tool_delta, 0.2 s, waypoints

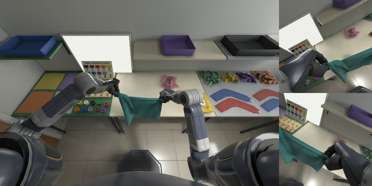R 137 553 321, -28 96 -8, 0 8 100, 0, tips 17 47 121, 21 59 126, 4 55 124, -13 53 122, -28 54 109. L -135 502 343, 25 96 -9, -2 -9 -100, 0, tips 15 -48 121, 21 -61 126, 4 -59 124, -12 -54 122, -28 -57 109. Base. Head 0 55. Camera 1641, 0 82 57, 100 0 0

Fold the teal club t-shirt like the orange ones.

R500501500500499500500t502517492i499483494m500497498r500500500l500500500 L500498501501509498500t503483492i499517494m500505498r500499500l500500500 B500500500
